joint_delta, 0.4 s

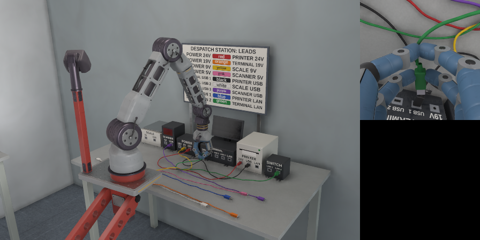R joints 23 30 125 1 25 -128, 672 -170 889, -1 1 -100, -24 97 1, 0, tips 18 -5 144, 18 5 144, -18 12 146, -18 -12 146. Torso joints 441. Base. Camera -838 -1025 1661, 80 52 -31, 54 -84 -4

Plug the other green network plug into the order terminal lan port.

R579574380487543615500t500515492i500477486m500471485r500530484 B500500500
